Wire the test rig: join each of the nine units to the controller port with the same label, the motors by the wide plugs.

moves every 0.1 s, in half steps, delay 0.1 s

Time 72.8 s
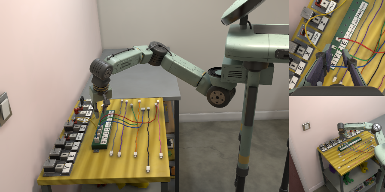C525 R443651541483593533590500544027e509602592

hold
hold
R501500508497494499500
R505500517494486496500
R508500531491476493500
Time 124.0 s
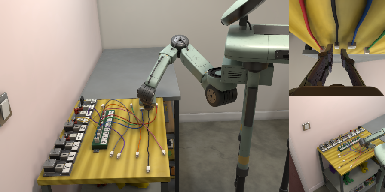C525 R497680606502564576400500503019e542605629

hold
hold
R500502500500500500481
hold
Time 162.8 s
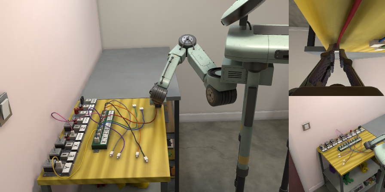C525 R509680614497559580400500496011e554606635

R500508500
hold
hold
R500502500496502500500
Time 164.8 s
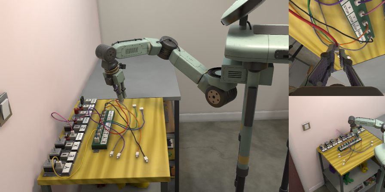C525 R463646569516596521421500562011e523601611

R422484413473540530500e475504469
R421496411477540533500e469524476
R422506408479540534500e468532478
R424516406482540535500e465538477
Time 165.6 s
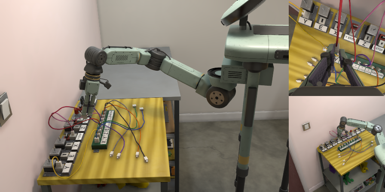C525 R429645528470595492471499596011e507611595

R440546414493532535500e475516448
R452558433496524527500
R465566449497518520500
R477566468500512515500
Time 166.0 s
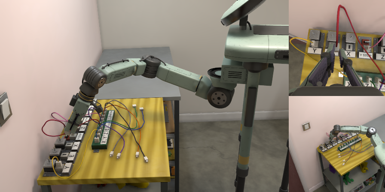C525 R416654509448585497495500600011e500616583

R486562482500508511500
R494552491
R499540498e496514501
R501524502e499504503
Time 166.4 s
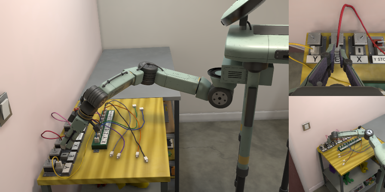C525 R412667504442581501502501600011e497623579

R499514503
R500508500
hold
hold
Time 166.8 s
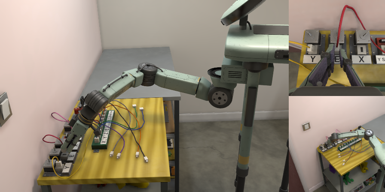C525 R412671504442581501502500600011e497624580

hold
hold
R498502501
R497506503498500501500
R499510503
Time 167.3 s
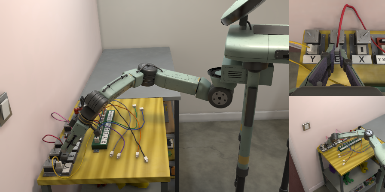C525 R412671504442581501502501600011e497624580

R499510503
R498510501
R497510499
R499510498
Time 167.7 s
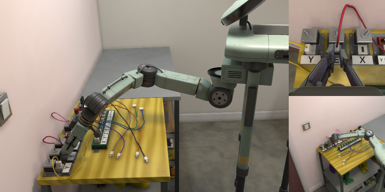C525 R412674505441581500502501600011e497625581

R500510500
R500508500500498500500
R500508500
hold
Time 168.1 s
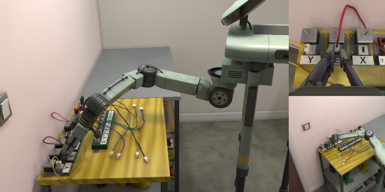C525 R412674505440580500501501600011e497626581

hold
R498512501
R498516501
R497520499
R496524500
R496528500
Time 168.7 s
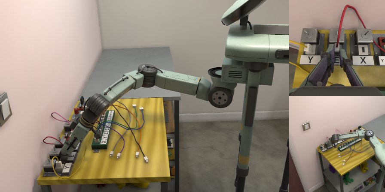C525 R412674505440580500501501600011e497626581

R496532500
hold
hold
hold
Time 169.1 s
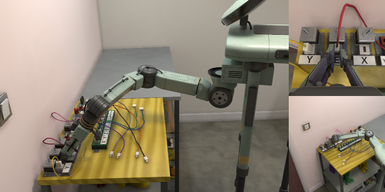C525 R412676505440580500501501600011e497627581

hold
R496514501
R498508501
R498502501
R500496500e501492497
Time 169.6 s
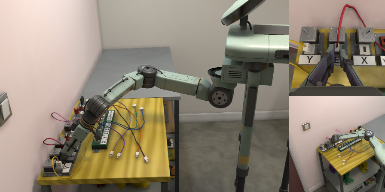C525 R412676505440580500501501600011e497627581

R501494502e501490497
hold
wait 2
R500498500
hold
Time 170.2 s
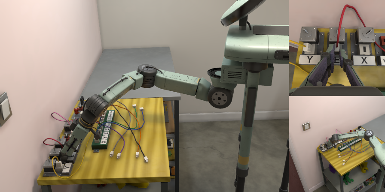C525 R412676505441581500501501600011e497626581

hold
hold
R500500500500500500500
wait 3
R500500500500500500510
R500500500500500500505
hold
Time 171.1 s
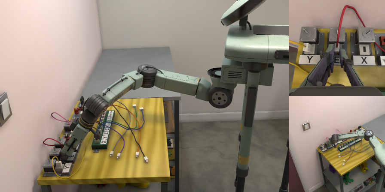C525 R412676505441581500501501600015e497626581

hold
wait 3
Re507466495
Re513438488
Re515434483
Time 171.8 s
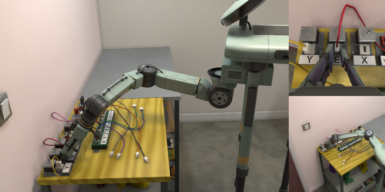C525 R412676505441581500501501600016e497623580

Re518434480
Re520434475
Re520440470
R502498499500500500500e522444468
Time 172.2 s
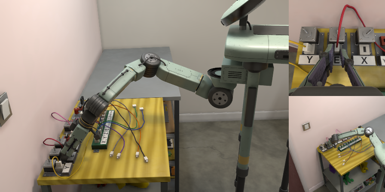C525 R412676505441581500501501600016e501609576

Re517456472
hold
hold
hold
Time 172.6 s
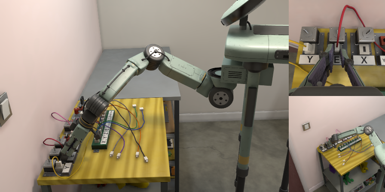C525 R412676505441581500501501600016e504600570

R498500501
hold
R503494501
R509484501
R517472500e509492516
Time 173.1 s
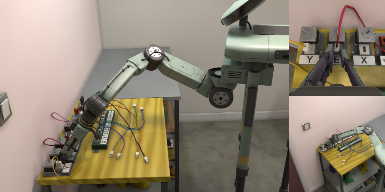C525 R412675505441581500501501600016e505600571

R526462500500502500500e507500527
R537450500499504498500e505504535
R547434499499508492500e502508532
R555424497498514484500e496516521
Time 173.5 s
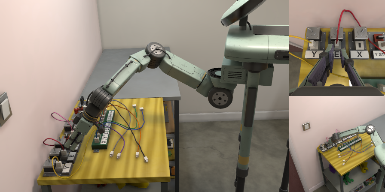C525 R418667505441581500502502600016e506599576

R559422496497520475500e488522503
R561428495496528467500e481530484
R564444494493534462500e472540468
R566464493490536459500e476536467
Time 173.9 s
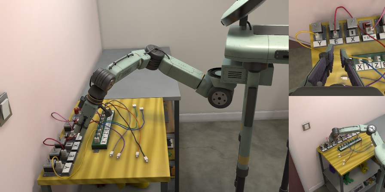C525 R430650504456590505517503598016e504603578

R565484496487536458500
R566496497484536459500
R568504497482538460500e497510510
R568510497480538461534e501510525
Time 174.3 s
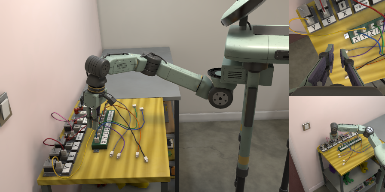C525 R445645503486599503544503590016e501609574

R568518497476536462500
R568528499473536464500
R569536500470536467500
R569544500468538468500e514562589
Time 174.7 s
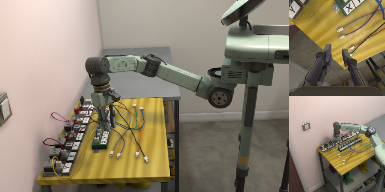C525 R460648503512598486567503574031e501615583

R569550500467536470500
R571554500464536474500
R571556500462536476500
R567552501464534480500
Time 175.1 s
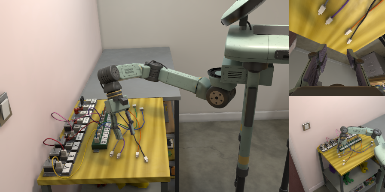C525 R475659503524587456586502551050e506630604

R560548500467530483500
R549538500473524487500e553568558
R534526499481516490500e542548541
R520516501489508494500e523526521
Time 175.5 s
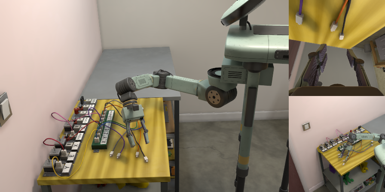C525 R488669503520571433595501530050e518649621

R508506499e507512506
Re500504500
R500500500500500500500
hold
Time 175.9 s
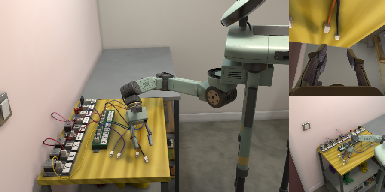C525 R491671503520567428596500527050e521652624

R499504498500500500469
R502510495
R503522492
R504534488
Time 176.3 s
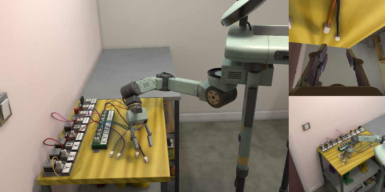C525 R491672502520567428596500527045e521653623

R504538488
R503534492
R503524497
R502516499
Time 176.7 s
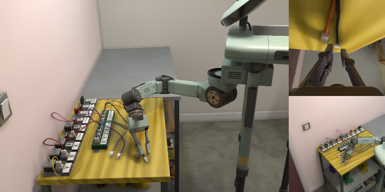C525 R492679500520567428596500527019e520657623

R500508500
R500504500
R500504500499500498481
hold
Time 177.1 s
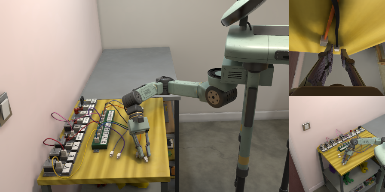C525 R492681500520567428596501527019e521658623

hold
hold
hold
hold
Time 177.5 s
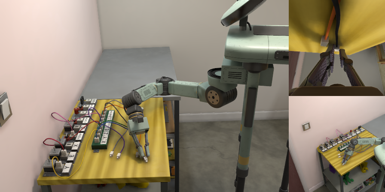C525 R492681500520566428596500527013e521659623

hold
hold
R502498499504500500500
R502490499507500501500
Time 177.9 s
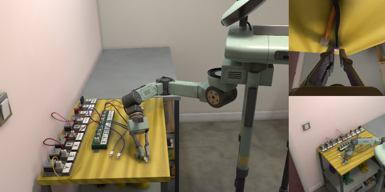C525 R492681500520566428596500527012e521659623

R500476500510502503500e486452493
R496462506514502503500
R486448519519502503500
R475438536519504505500
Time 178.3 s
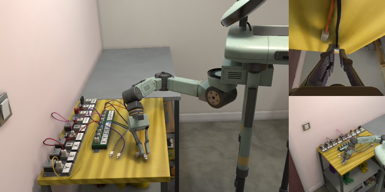C525 R491676500518572433597500526012e519650622

R462430556521504504500
R451424571523504504500
R443422579526504505500e509420496
R438422583529506508500e511410489
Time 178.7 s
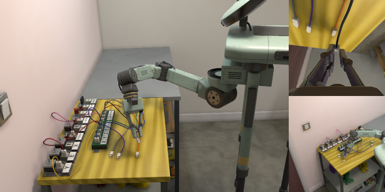C525 R484661512513582445597499523012e519634621

R437428585535506507500e506410478
R433436587540506508500e502414467
R429448587542508507500e500422461
R427464587544508508500e496434458
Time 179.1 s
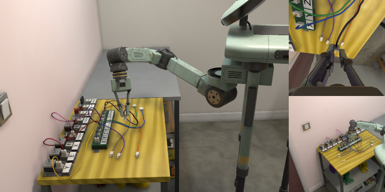C525 R470645531507594467598499518012e520615617

R423484589544508508500e491448456
R420500590543508506500e486462454
R416512592545508506500e481474452
R417520589545506506500e474486452
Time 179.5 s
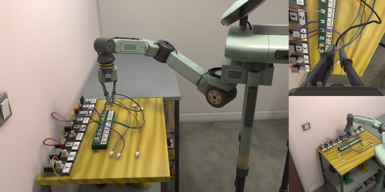C525 R453640550501600498599499512012e518604608

R415526588545506506500e469498450
R412534587543508506500e464510448
R413542584543506504500e461520445
R412546587543506504500e455532441
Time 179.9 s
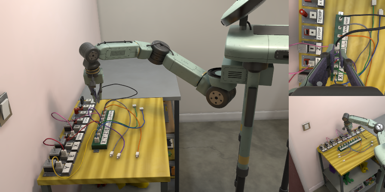C525 R435645569499596529600499506012e512603597

R416548581540506503500e454542439
R420550575538504502500e454554434
R431552564533504502500e461558434
R445552550527502502500
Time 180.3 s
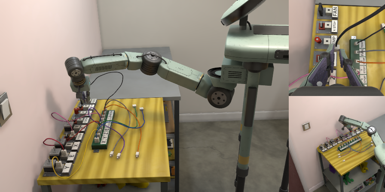C525 R417655587501583555600499500012e501613582

R464550534518500501500
R480548519512500502500
R488544509
R496538501
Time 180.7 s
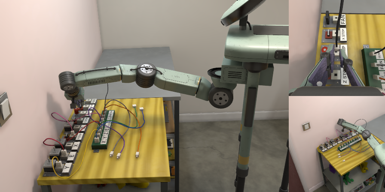C525 R409665594502575566600500498012e496623573

R500524500
R500516500
R500508500
hold
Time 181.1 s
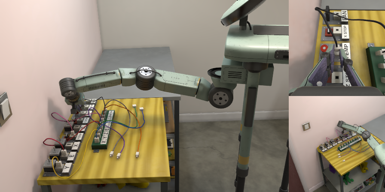C525 R408671595501574567600500498012e495626574

hold
hold
hold
R501502502501500502500
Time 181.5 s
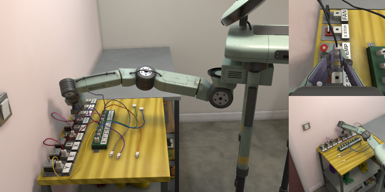C525 R408672595501574567600500498012e495626574

R501506504500500504500
R501508504
R501510504499502503500
R501512502
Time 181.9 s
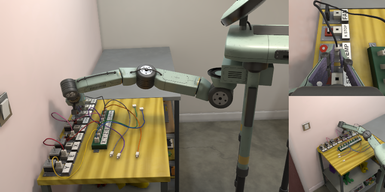C525 R408673595500575567600502498012e496626577

R501510502
R500508500
R500508500
R500508500
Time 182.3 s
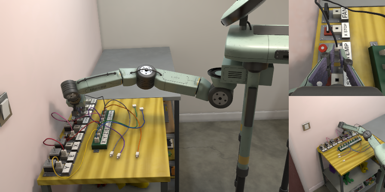C525 R408675596500574567600503497012e496626577

hold
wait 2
R501510502
R499514503
R500518504
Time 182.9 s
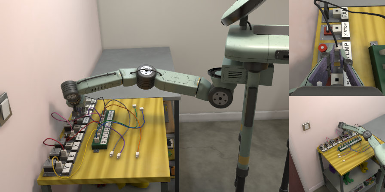C525 R409675595499574567600503497012e496626578

R500520504
R500522504
R500520504
hold
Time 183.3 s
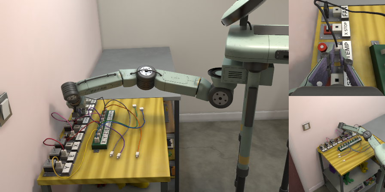C525 R409676595499574567600503498012e496627578

hold
R500514504
R499508503
R501502502
R500496500
R500494500498500501500
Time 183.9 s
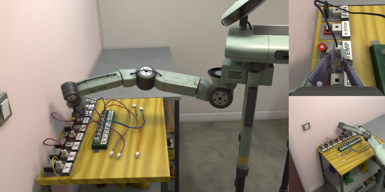C525 R408676595500574567600503497012e496627578

hold
hold
R500500500500500500500
hold
hold
